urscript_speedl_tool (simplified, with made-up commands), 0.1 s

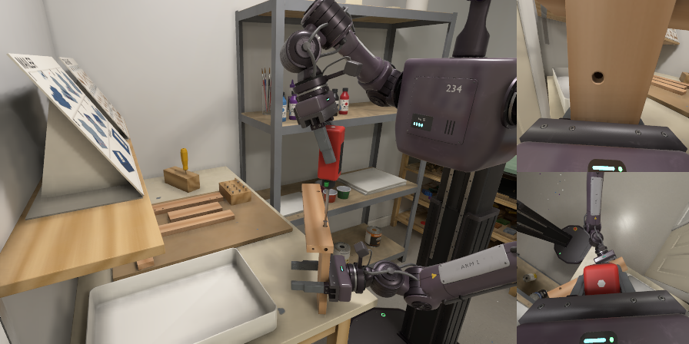R 151 181 575, 34 93 -15, -45 2 -89, 42. L 88 487 572, -99 3 11, 11 -1 99, 59. Base. Camera 574, 0 36 93, 100 1 0

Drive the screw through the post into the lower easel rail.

right: speedl(in_tool([-0.001, -0.003, 0.004, 0.00, 0.00, 0.00]), a=5)
right: rq_move(181)
left: speedl(in_tool([0.000, 0.000, 0.000, 0.00, 0.00, 0.00]), a=5)
left: rq_move(140)
set_base([0.000, 0.000, 0.00])
